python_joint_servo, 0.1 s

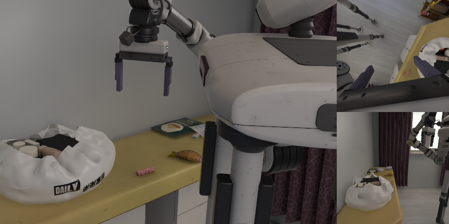R joints -24 119 -51 103 -49 115 -22, 259 346 421, -1 1 -100, 19 98 1, 110. Torso joints 457. Camera -760 273 687, 95 1 -30, 2 -100 4
arm.servo_j([-0.418, 2.069, -0.892, 1.795, -0.863, 2.008, -0.392])
arm.gripper.move(0.110)
torso.move(0.457)

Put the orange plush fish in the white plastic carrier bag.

arm.servo_j([-0.273, 2.019, -0.879, 1.850, -0.876, 2.017, -0.359])
